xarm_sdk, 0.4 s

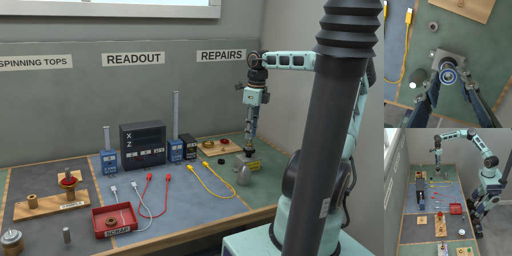R 553 -218 161, 0 0 -100, 56 -83 0, 33. Base. Camera -348 456 621, 84 -39 -38, -41 -91 3
arm.set_servo_cartesian([553.0, -217.7, 161.3, -179.9, 0.0, 34.2])
arm.set_gripper_position(205)
base.move(0.0, 0.0, 0.0)

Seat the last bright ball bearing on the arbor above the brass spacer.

arm.set_servo_cartesian([552.5, -217.8, 146.4, -179.8, 0.0, 32.7])
arm.set_gripper_position(142)
base.move(0.1, 0.1, 0.0)
